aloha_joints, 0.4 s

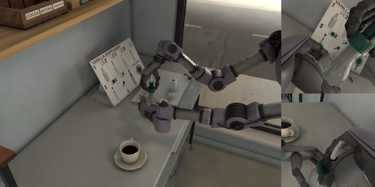R joints 47 0 85 24 -100 2, 649 -184 986, -14 29 -95, 96 27 -6, 30, tips 15 24 124, 22 68 125, 5 69 125, -12 65 122, -32 66 110. L joints 51 -20 34 65 -52 -4, 649 -185 895, -27 -93 -26, -96 28 0, 56, tips 15 -11 124, 24 -81 126, 5 -83 125, -14 -83 121, -34 -77 109. Torso joints 400. Base. Camera 694 895 1694, 1 -82 -57, -100 -1 0
[0.884, -0.345, 0.596, 1.137, -0.909, -0.075, 0.59, 0.015, -0.011, 0.124, 0.024, -0.081, 0.126, 0.005, -0.083, 0.125, -0.014, -0.083, 0.121, -0.034, -0.077, 0.109, 0.816, 0.003, 1.480, 0.413, -1.746, 0.032, 0.31, 0.015, 0.024, 0.124, 0.022, 0.068, 0.125, 0.005, 0.069, 0.125, -0.012, 0.065, 0.122, -0.032, 0.066, 0.110, 0.400, 0.000, 0.000, 0.000]

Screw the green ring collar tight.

[0.884, -0.346, 0.595, 1.135, -0.910, -0.072, 0.43, 0.018, -0.053, 0.112, 0.022, -0.058, 0.121, 0.005, -0.070, 0.123, -0.013, -0.077, 0.122, -0.037, -0.076, 0.109, 0.816, 0.004, 1.481, 0.414, -1.746, 0.032, 0.16, 0.015, 0.039, 0.125, 0.021, 0.060, 0.125, 0.005, 0.061, 0.126, -0.013, 0.065, 0.122, -0.032, 0.065, 0.110, 0.400, 0.000, 0.000, 0.000]
